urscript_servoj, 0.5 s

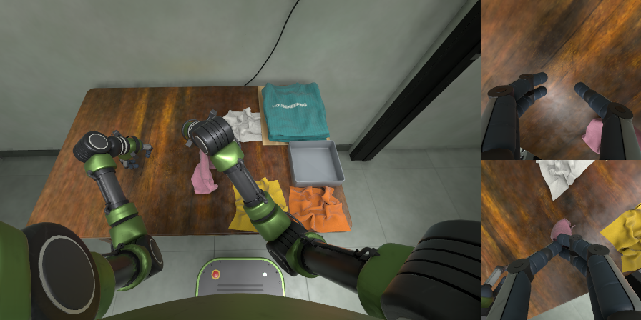R joints -41 15 112 2 -74 155, 520 124 241, 36 -1 -93, -48 -86 -18, 0, tips 0 -7 145, 12 3 147, -12 3 147. L joints 30 7 104 40 -90 103, 530 391 113, 19 9 -98, 62 -78 5, 39, tips 0 29 146, 12 -27 146, -12 -28 147. Torso joints 621. Base. Head 0 60. Camera 100 2 859, 50 0 -87, 0 -100 0
servoj([-0.7195, 0.2661, 1.9532, 0.0299, -1.2912, 2.7135]) # right
rq_move(255) # right
set_thumb([0.000, -0.007, 0.145]) # right
set_index([0.012, 0.003, 0.147]) # right
set_middle([-0.012, 0.003, 0.147]) # right
servoj([0.5150, 0.1205, 1.8071, 0.7025, -1.5763, 1.7956]) # left
rq_move(176) # left
set_thumb([0.000, 0.029, 0.146]) # left
set_index([0.012, -0.027, 0.146]) # left
set_middle([-0.012, -0.028, 0.147]) # left
set_torso([0.621])
set_base([0.000, 0.000, 0.0000])
set_head([-0.0007, 1.0493])

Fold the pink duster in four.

servoj([-0.5206, 0.2970, 1.7387, 0.2762, -1.2385, 2.5144]) # right
set_thumb([0.000, 0.002, 0.141]) # right
set_index([0.012, -0.005, 0.143]) # right
set_middle([-0.012, -0.005, 0.143]) # right
set_thumb([0.000, 0.028, 0.146]) # left
set_index([0.012, -0.028, 0.147]) # left
set_base([0.000, 0.000, -0.0007])
set_head([0.0020, 1.0492])
